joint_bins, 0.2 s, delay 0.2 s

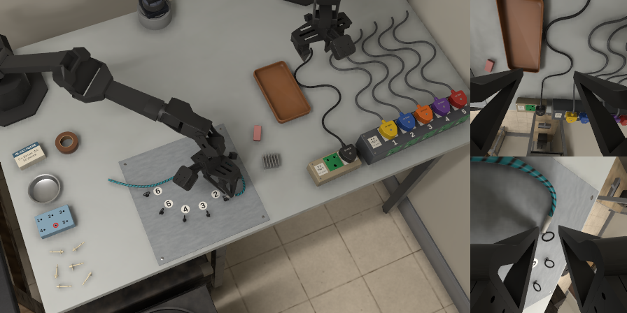R joints 41 57 41 -21 56 122, 603 -73 27, 52 7 -85, 81 27 52, 25. L joints 30 6 93 -2 77 30, 414 277 167, 8 0 -100, 0 100 0, 66. Camera 1040 -347 1359, -35 23 -91, 46 88 5

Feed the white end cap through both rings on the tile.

128 128 128 130 128 122 104 128 128 126 127 126 121 254
